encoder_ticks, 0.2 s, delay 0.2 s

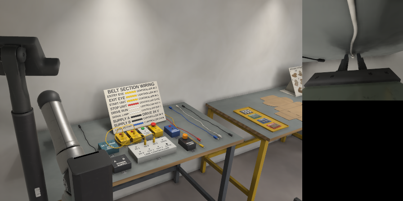R joints -7 53 -16 93 -22 -19 -148, 775 -57 17, 79 -6 -62, 7 100 0, 26. Torso joints 514. Base. Camera -748 166 882, 79 -47 -39, -50 -87 3
1971,2656,1866,3101,1801,1835,360,26,514,0,0,2048

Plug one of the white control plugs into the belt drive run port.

1970,2650,1866,3106,1799,1837,361,0,514,0,0,2048
